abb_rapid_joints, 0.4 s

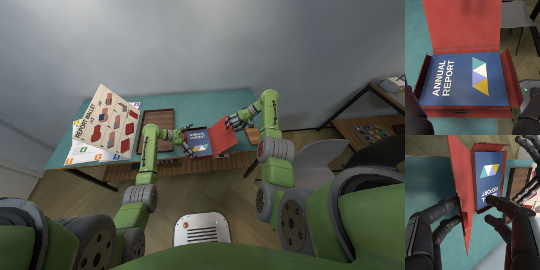R joints 19 21 54 17 84 -131 -57, 590 -217 145, -1 61 -79, -1 79 61, 41, tips 18 -28 147, 18 28 147, -18 28 147, -18 -28 147. L joints 1 -3 44 53 85 -105 33, 547 7 93, 12 -79 -60, -99 -6 -11, 126, tips 18 101 127, 18 -103 129, -18 -103 128, -18 101 129. Torso joints 727. Base. Head -5 55. Camera 107 -7 782, 57 -5 -82, -9 -100 0
T_ROB_R: MoveAbsJ [18.7,21.3,54.4,16.6,84.1,-131.0,-56.7], vmax, fine, tool0;
T_ROB_R: g_MoveTo 40.5;
T_ROB_R: Set_thumb [18.3,-28.3,147.3];
T_ROB_R: Set_index [18.4,28.3,146.8];
T_ROB_R: Set_middle [-18.4,28.3,146.8];
T_ROB_R: Set_ring [-18.4,-28.3,147.0];
T_ROB_L: MoveAbsJ [1.1,-3.1,44.1,52.9,85.4,-104.6,32.6], vmax, fine, tool0;
T_ROB_L: g_MoveTo 126.1;
T_ROB_L: Set_thumb [18.4,100.9,127.0];
T_ROB_L: Set_index [18.4,-102.8,128.5];
T_ROB_L: Set_middle [-18.4,-102.8,128.4];
T_ROB_L: Set_ring [-18.4,101.0,129.4];
Set_torso [726.6];
Set_base [0.0,0.0,0.0];
Set_head [-5.0,55.0];

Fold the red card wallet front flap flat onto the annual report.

T_ROB_R: MoveAbsJ [18.7,21.5,54.2,16.6,84.0,-130.8,-56.8], vmax, fine, tool0;
T_ROB_R: g_MoveTo 39.8;
T_ROB_R: Set_thumb [18.3,-27.3,146.3];
T_ROB_R: Set_index [18.4,28.2,146.8];
T_ROB_R: Set_middle [-18.4,28.2,146.8];
T_ROB_R: Set_ring [-18.4,-28.1,147.0];
T_ROB_L: MoveAbsJ [1.2,-6.6,42.9,55.4,84.1,-101.0,28.1], vmax, fine, tool0;
T_ROB_L: Set_thumb [18.4,101.2,126.7];
T_ROB_L: Set_index [18.4,-102.7,128.6];
T_ROB_L: Set_middle [-18.4,-102.7,128.5];
T_ROB_L: Set_ring [-18.4,102.0,128.4];
Set_base [0.0,0.1,0.0];
Set_head [-5.1,54.9];
